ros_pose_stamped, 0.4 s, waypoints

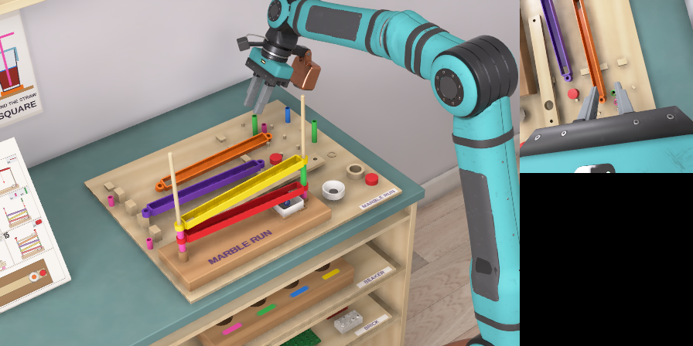R 794 46 105, 5 48 -88, 100 -10 0, 29. Camera -530 1051 1209, 63 -48 -62, -63 -77 -4
pose: {position: {x: 0.7944, y: 0.0462, z: 0.1047}, orientation: {x: -0.718, y: -0.650, z: -0.184, w: 0.167}}
gripper: {position: 0.0288}

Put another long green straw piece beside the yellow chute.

pose: {position: {x: 0.8039, y: 0.0364, z: 0.0546}, orientation: {x: -0.718, y: -0.649, z: -0.186, w: 0.166}}
